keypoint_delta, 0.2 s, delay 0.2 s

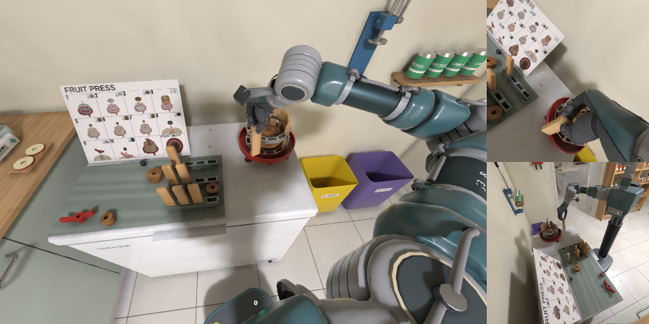R 37 349 418, -2 100 1, -41 -1 91, 7, tips 15 35 124, 24 57 126, 6 58 125, -10 40 63, -21 38 55. Base. Camera 601, 0 77 63, 100 0 0

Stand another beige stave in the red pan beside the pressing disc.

R592471573496500507496500492t503518494i498492497m500493497r500500500l500500500 B500500500
